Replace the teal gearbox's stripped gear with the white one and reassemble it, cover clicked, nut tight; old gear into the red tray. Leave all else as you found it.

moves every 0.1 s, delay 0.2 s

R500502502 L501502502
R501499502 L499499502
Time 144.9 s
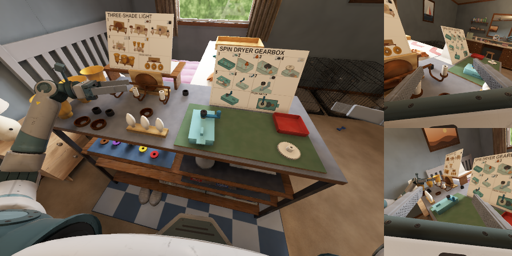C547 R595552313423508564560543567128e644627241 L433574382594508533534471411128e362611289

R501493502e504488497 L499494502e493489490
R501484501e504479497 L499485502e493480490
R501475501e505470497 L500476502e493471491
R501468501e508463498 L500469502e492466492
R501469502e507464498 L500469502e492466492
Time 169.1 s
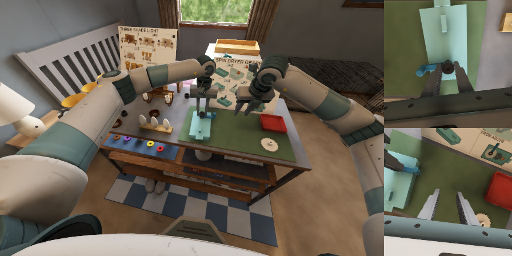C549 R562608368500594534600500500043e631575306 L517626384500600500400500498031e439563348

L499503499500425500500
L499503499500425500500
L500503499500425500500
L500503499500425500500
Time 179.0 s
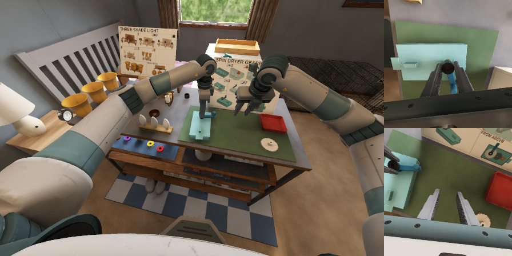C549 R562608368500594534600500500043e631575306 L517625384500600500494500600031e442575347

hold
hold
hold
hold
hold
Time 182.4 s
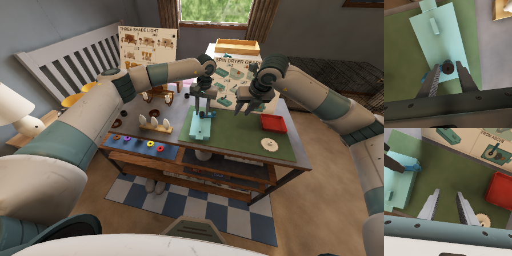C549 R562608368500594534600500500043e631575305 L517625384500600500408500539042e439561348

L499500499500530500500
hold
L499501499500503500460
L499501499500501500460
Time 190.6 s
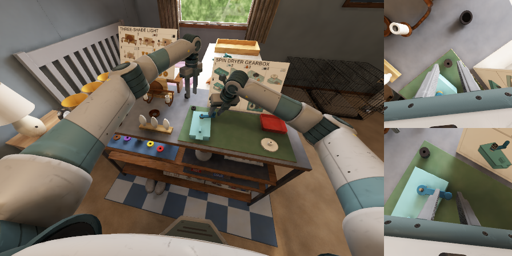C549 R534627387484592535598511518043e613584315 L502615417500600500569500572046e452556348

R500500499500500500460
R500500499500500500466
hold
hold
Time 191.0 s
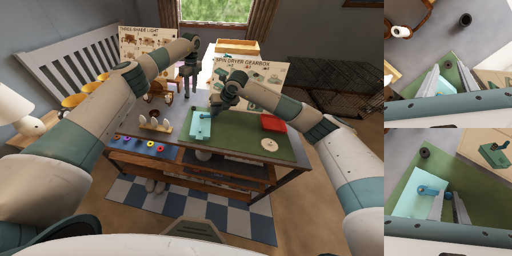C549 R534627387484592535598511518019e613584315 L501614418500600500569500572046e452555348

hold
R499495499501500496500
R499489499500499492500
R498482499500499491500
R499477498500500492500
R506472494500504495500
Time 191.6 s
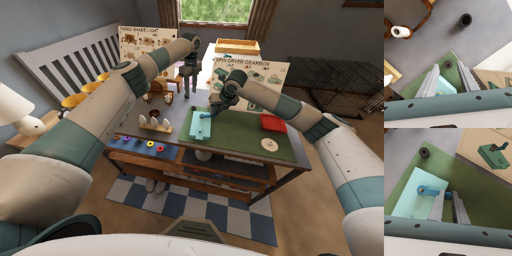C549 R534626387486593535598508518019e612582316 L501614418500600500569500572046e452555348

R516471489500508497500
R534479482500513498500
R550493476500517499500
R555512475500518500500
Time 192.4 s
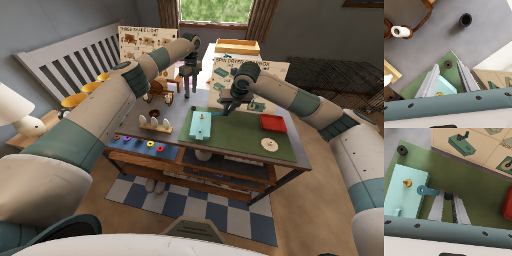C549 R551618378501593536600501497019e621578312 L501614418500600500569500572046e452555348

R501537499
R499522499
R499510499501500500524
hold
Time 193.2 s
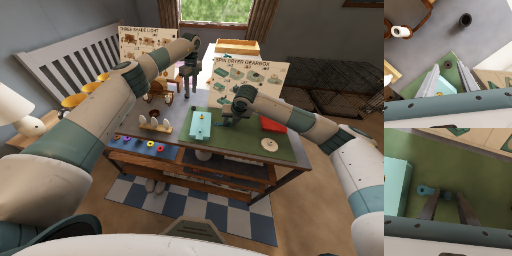C549 R556636376504593536599500490043e624587307 L501614418500600500569500572046e452555348

R498489499500495501500 L502502488502505500492
R498477499500489501500 L504502477503510501500
R497464500501483501500 L506504464504516501500
R496458500501479501494 L507503456505519502500
R493460501502478501500 L508504451506522502500
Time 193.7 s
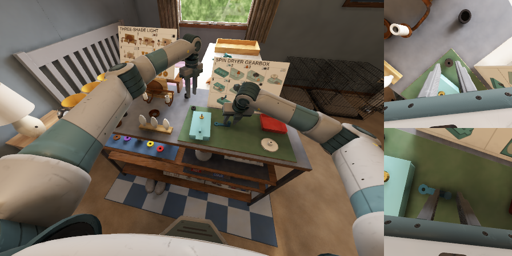C549 R555632376501593536600501496043e625586307 L502615414499600502574499568038e448557348

R490466501501477501500 L509505449506523502500
R487475502501476502500 L509505449505523502500
R484482503501476502500e503485502 L509505449505523502500
R482488504502476502500e500490503 L510504449505523502500
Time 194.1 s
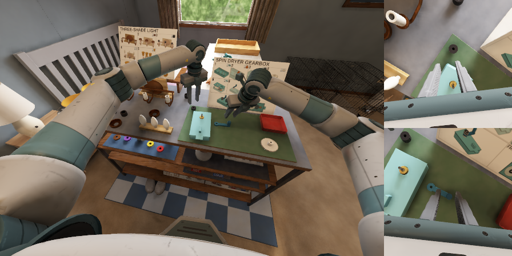C549 R553620377491593537598501521037e628579307 L505616400498599510587497548038e436560348

R480491504502476501500 L510505449505523502500
R478495504502475501500 L510505449505523502500
R478497504502475501500 L510505449505523502500
R477499504502475502500 L511504449506524502500
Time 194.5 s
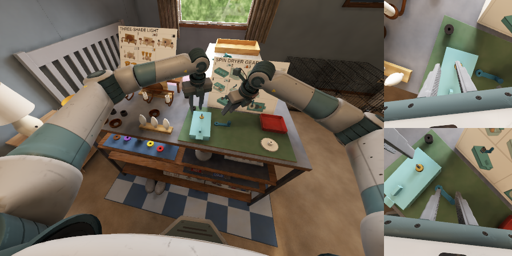C549 R548615378480592534589502546037e628575308 L509617384499599517597497525038e429562348

R477499504501476502500 L511504450506523502500
R477499504501476502500 L509504455505520502500
R477499504502476502500 L507503463503516502500
R477499504502476502500 L504502476502511501500
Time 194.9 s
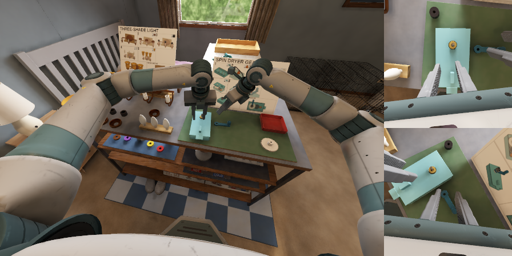C549 R541615380470591528573503569037e626575310 L512618368502597524600498499038e427563347

R477499504502476502500
R478499503502476501500 L501501495
R478499503502476501500 L500501498
R478500503502476501500
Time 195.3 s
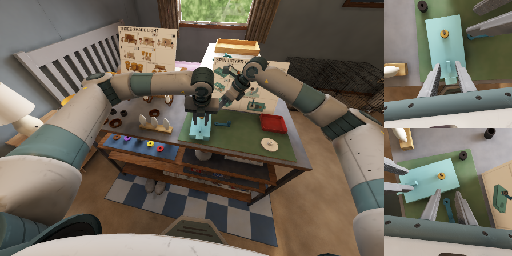C549 R533614382461590520552503586037e622575313 L514618361504596526599500487038e427564347

R478500503502475502500
R479500503501475502500
R479500502501476501500
R480499502502478501500
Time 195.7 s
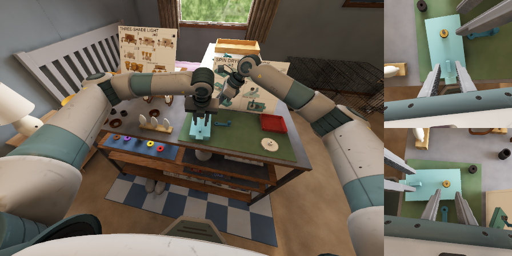C549 R527614383456589511526502596037e615575317 L514618360504596526599499487038e427564347

R482499501502480501500
R488499501501486501500
hold
hold
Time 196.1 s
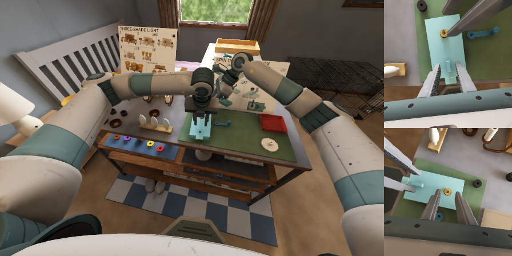C549 R521614384453588501502501600037e608575321 L514618360504596526599499487038e427564347

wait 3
R499501499
hold
L500501500
hold
hold
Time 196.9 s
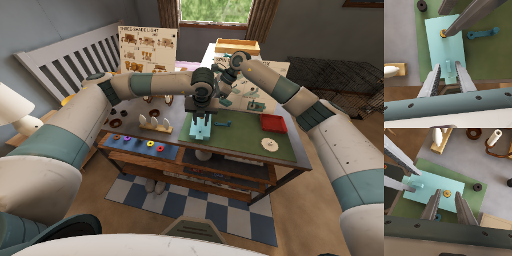C549 R520613384453588498498501600037e605574322 L514618360504596526599499487038e427564347

hold
R498510499501500500500 L500508499500500501500
R497519499 L500516499
R494527499 L500522499
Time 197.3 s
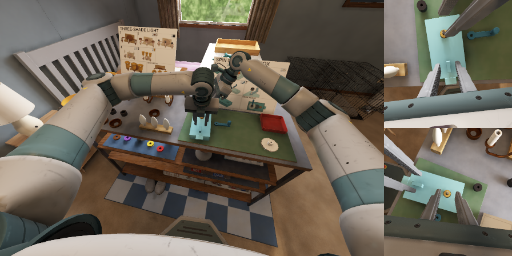C549 R520614384453588499498501600037e605574322 L514619361504596526599499487038e427564347

R493528499 L500524499
R491526499 L500522499
R491521498 L500519499
R493514498 L500513499
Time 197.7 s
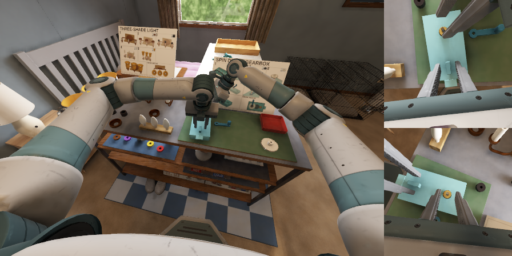C549 R518621384453588499498500600037e604578321 L514625361503597526599500487038e428567347

hold
hold
R500501499500500500464 L500501499500500500462
hold
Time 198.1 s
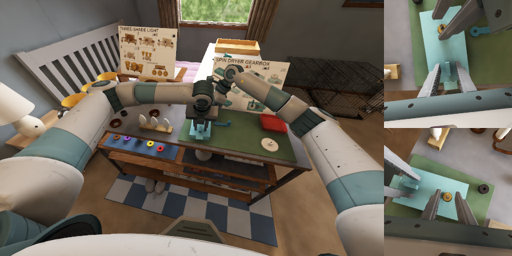C549 R516626384453588499498500600037e603581321 L514629361503597526599500487038e428570346

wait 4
R499504499
R498508499
R497511499502500500500
R497513499
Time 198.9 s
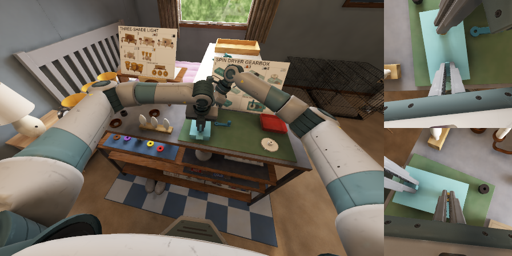C549 R516626384453588499498500600007e603581321 L514629361503597526599500487011e428570346

R497514499 L500498499
L500496499
R497514499501500499500 L500494499
L500494499
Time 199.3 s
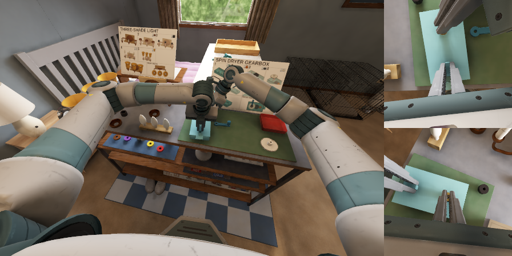C548 R516626385452588500498499600007e603582322 L514629361503597526599500487011e427570347

L499495499
L499496500
hold
hold
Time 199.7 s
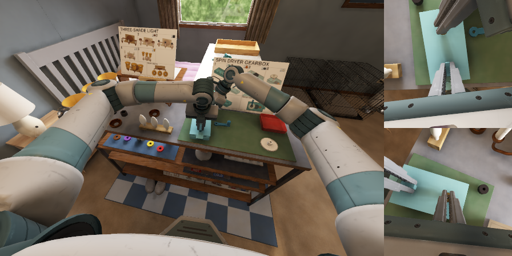C548 R516626385452588501498498600007e603582322 L514627361503597526599500487011e427569347

hold
hold
hold
L498501501
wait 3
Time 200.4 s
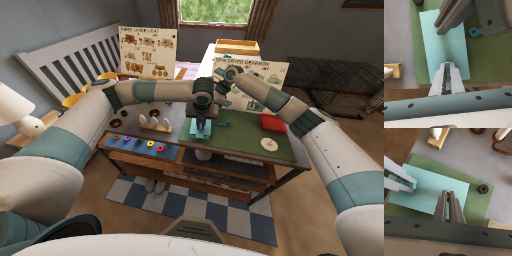C548 R516626385452588501498498600007e603582322 L514626361503597526599500487011e427569347

hold
R498507499
R500502499
R500501499
R500500499501500499539
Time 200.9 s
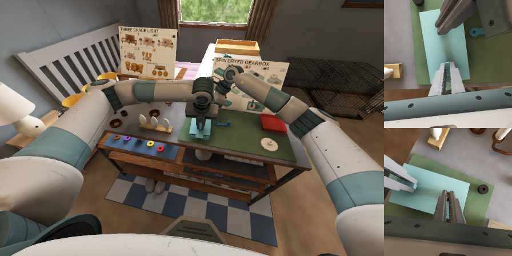C548 R516626385452588500498498600007e603582322 L514626361503597526599500487011e427569347

hold
hold
hold
hold
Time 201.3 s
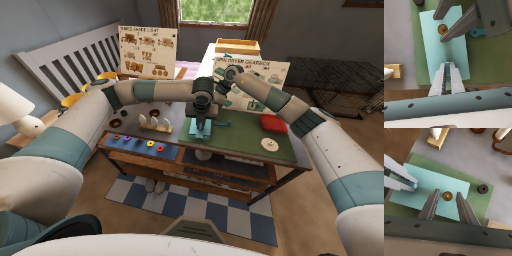C549 R516626384453588501498498600046e604581321 L514626361503597526599500487011e427569346

hold
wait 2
R502487499
R505472499500501500500 L500499499
R508458500500503500500 L500490499
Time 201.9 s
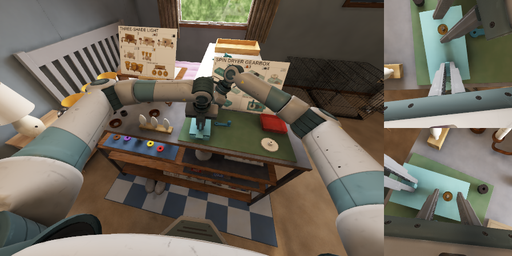C549 R516626384453588501498498600046e604581321 L514626361503597526599500487011e427568346

R508456499499507500500 L498479499
R506464498499513499500 L489470500
R503476497499519499500 L477467502
R501487497499523499500 L460468504
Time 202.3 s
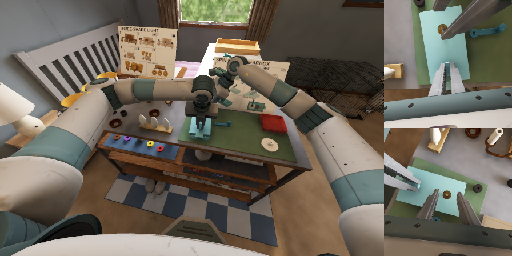C549 R518615384453588502501498600046e606575321 L514624361503597525599500487011e427567347

R498493497498525499500 L448470506
R498496498498525499500 L439472507
R498497498498525498500 L437475507
R499498497498525498500 L443480507
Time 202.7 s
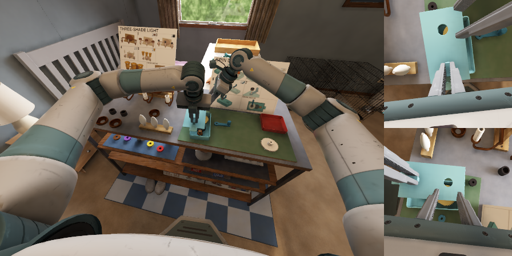C549 R519609384456589511523499597046e609572321 L504613362503597526599500487011e417561345

R499499496498526498500 L453485505
R500499496499526499500 L470492503
R500500496499526499500
R500500497499525499500
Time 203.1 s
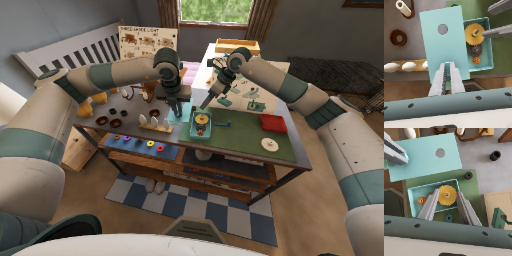C549 R518608383463590521550500587046e610570321 L486606365504597526599500487011e400558339

R500500496498525499500
R500500496498525498500 L500500499
R500500496498525498500
R500500495498525498500
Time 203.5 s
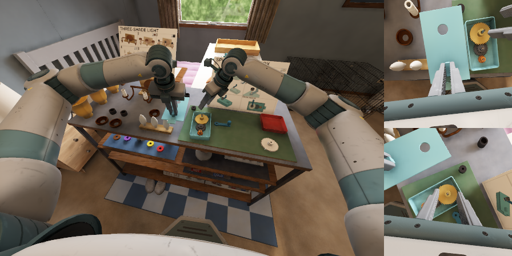C549 R518608383471591529572501569046e609569321 L481605365503597526599500487011e397557338

R500500495499525499500
R501500495499525499500
R501500496499522499500
R500500496499515499500
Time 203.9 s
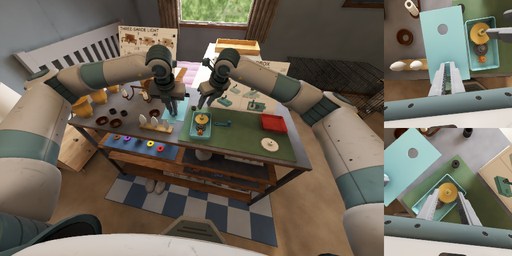C549 R518608382481592534588501547046e605568323 L481605365503597526599500487011e397557338

hold
hold
R501500499500501499500
hold
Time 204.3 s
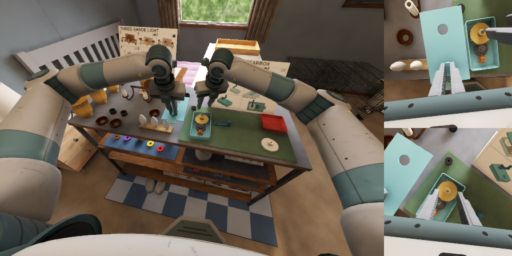C549 R518607381489593536596500528046e602567325 L481605365503597526599500487011e397557338

hold
hold
hold
hold
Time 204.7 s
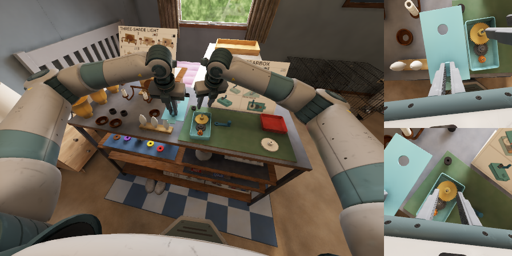C549 R518607381490593536596500528046e601567325 L481605365503597526599500487011e397557338

R501501498 L502500498
hold
L502499498
hold
R501500499
hold
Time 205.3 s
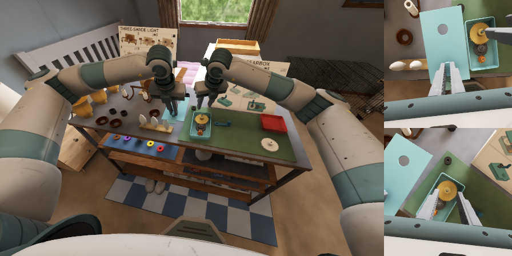C549 R518608381490593536596499528046e601567325 L482605365503597526599500487011e397557338

hold
R500512501
R499525502
R499539504
R498545506
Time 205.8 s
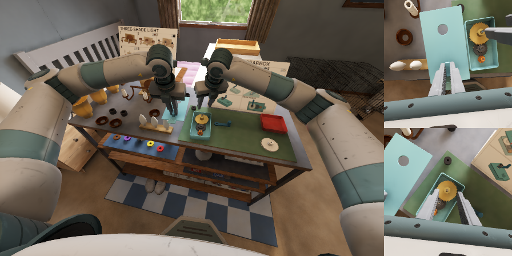C549 R518608381490593536596500528046e601567325 L482605365503597526599500487011e397557338

R498546506
R498543506
R499536505
R499529505
